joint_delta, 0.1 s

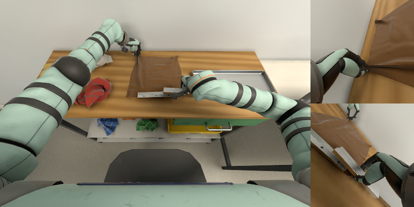R joints 49 48 -53 130 64 -115 113, 434 -126 899, 3 0 -100, 100 2 3, 21, tips 11 22 104, 13 56 105, 3 56 104. L joints 78 18 -40 22 95 -61 -25, 703 105 871, 2 -2 -100, -70 72 -3, 0, tips 12 -36 103, 18 -47 105, 3 -46 104. Torso joints 248. Base. Head 0 55. Camera 127 -1 1355, 47 0 -88, 0 -100 0

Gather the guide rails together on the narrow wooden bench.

R513474492489506477517485t503532486i503478491m501492496 L499501500503500500502500t501490496i499507497m500501499 B500500500 E499500
